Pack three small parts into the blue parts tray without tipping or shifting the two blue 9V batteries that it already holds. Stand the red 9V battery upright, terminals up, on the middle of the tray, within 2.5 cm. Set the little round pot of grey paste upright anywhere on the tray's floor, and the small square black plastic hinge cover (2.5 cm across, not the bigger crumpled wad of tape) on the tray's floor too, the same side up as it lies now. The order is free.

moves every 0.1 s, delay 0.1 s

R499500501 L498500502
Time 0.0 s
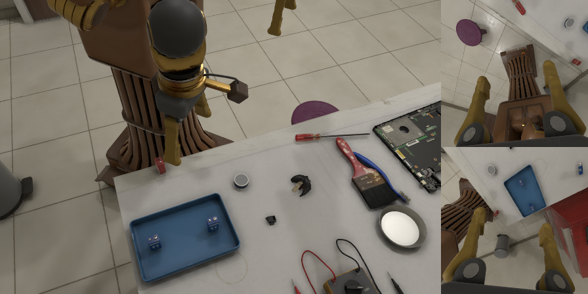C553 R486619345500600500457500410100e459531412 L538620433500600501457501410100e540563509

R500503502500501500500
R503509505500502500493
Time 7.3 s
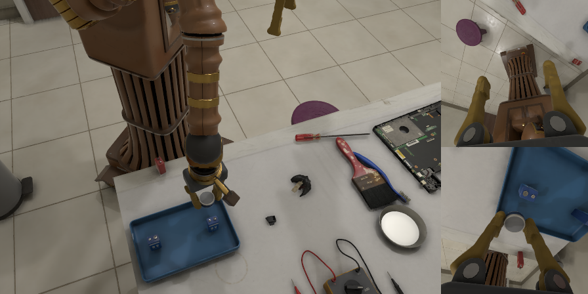C553 R491685347500600501409500459035e483564390 L538620433500600501457501410100e540563509

R483528488
R491525495
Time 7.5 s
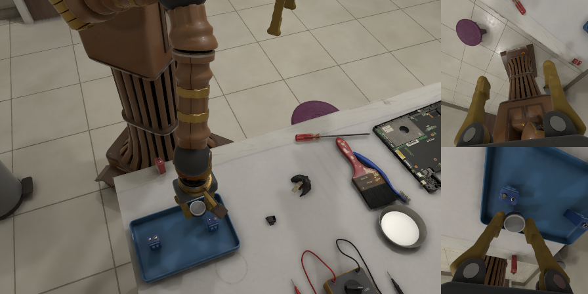C553 R487689343500600500408500461035e481567384 L538620433500600501457501410100e540563509

R496516499
R498508500500500500513
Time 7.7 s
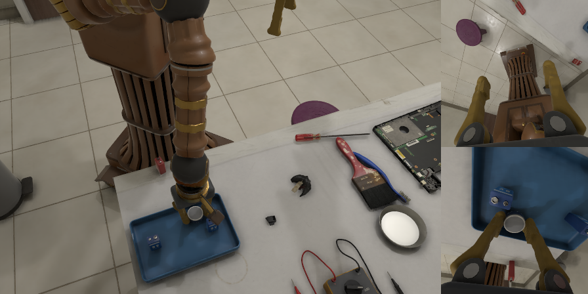C553 R486693343500600500408500462035e480570381 L538620433500600501457501410100e540563509

hold
hold
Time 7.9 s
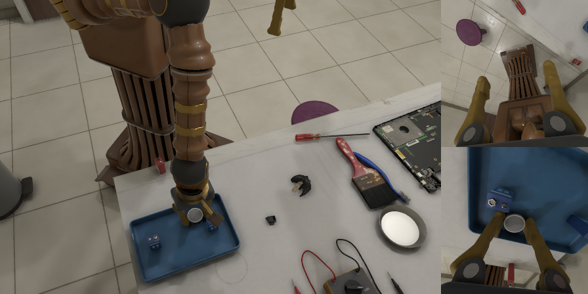C553 R486695343500600500408500462042e480572380 L538620433500600501457501410100e540563509

hold
hold
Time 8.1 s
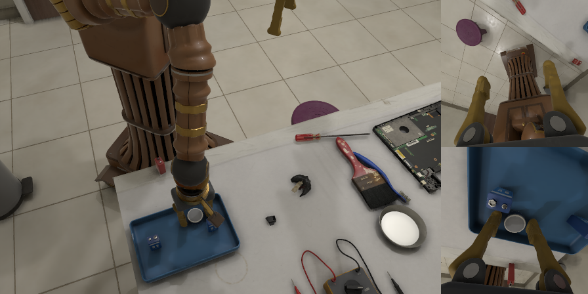C553 R486695343500600500408500462048e480572380 L538620433500600501457501410100e540563509

hold
R498493501
R500485501
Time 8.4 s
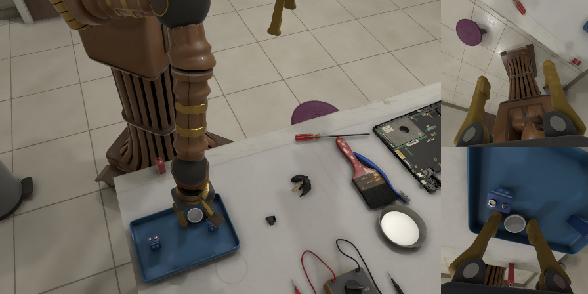C553 R486695343500600500408500462048e480572380 L538620433500600501457501410100e540563509

R507470500
R517460499499501500497
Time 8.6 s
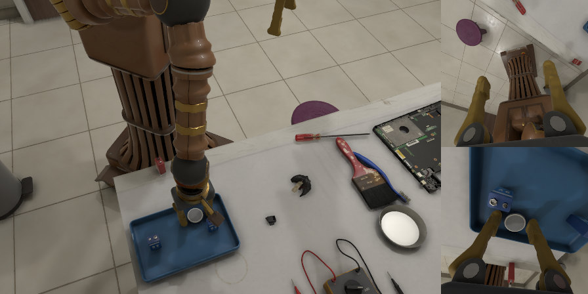C553 R486693343500600500408500461048e480571381 L538620433500600501457501410100e540563509

R534459498497504499500
R549466497494507498495
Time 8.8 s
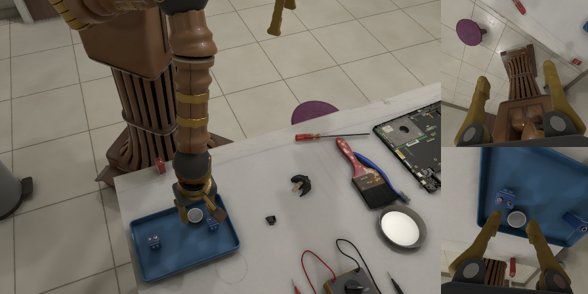C553 R488688343500600500408500462048e481567384 L538620433500600501457501410100e540563509

R561478497493508497500e534523541
R567489497492508497497
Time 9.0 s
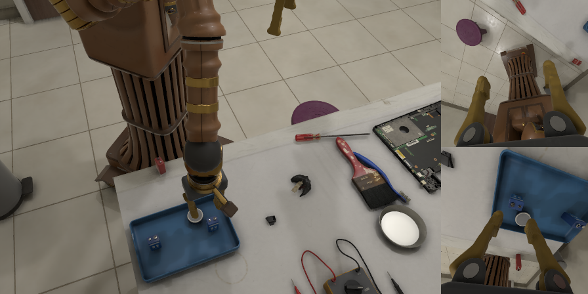C553 R495682342500600498407500464043e484565390 L538620433500600501457501410100e540563509

R569497497491509497500
R569502498491509497500
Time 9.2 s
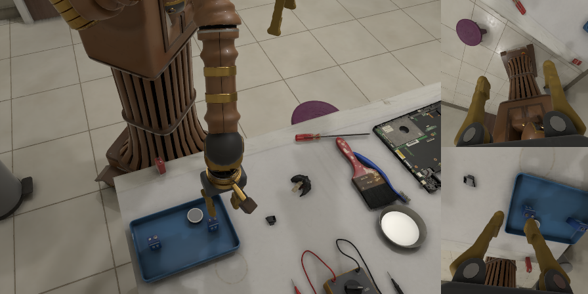C553 R505679341501600493405499469040e489568397 L538620433500600501457501410100e540563509

R564510498491509496500
R556518499492508496497
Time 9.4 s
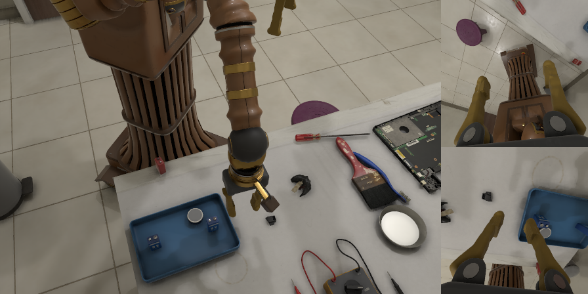C553 R517679340502599488403499474040e493573402 L538620433500600501457501410100e540563509

R539522500494506497500
R522521500495504498500
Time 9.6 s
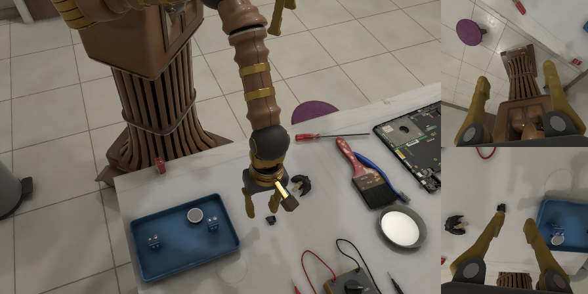C553 R527682339503599484402499478037e497580405 L538620433500600501457501410100e540563509

R508515500497502498500
hold
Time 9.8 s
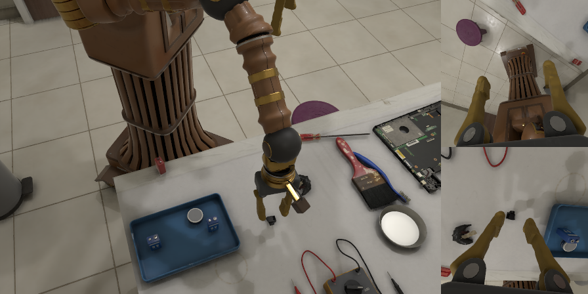C553 R532685339503598481402499481037e498585406 L538620433500600501457501410100e540563509

hold
hold
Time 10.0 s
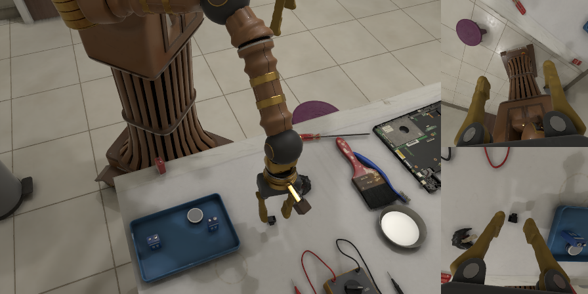C553 R533687339503598480402500482037e499587406 L538620433500600501457501410100e540563509

hold
hold
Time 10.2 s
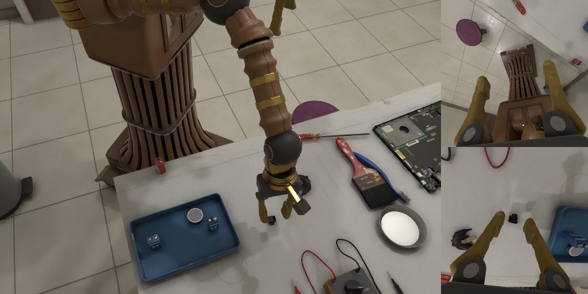C553 R533688339504598480402500482037e499587405 L538620433500600501457501410100e540563509

R498503500
R498509500
